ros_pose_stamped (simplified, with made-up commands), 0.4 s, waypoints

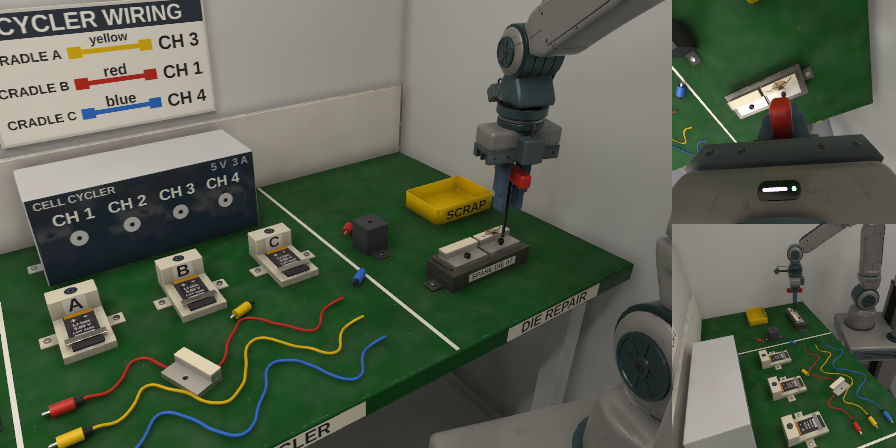R 417 -3 115, 1 0 -100, 0 -100 0, 17. Camera -254 433 489, 85 -21 -47, -25 -97 -2
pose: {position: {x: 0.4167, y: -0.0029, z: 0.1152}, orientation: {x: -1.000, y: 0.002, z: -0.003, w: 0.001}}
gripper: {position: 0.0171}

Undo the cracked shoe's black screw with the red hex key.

pose: {position: {x: 0.4184, y: -0.0016, z: 0.1153}, orientation: {x: -0.891, y: 0.453, z: -0.001, w: 0.001}}
gripper: {position: 0.0004}
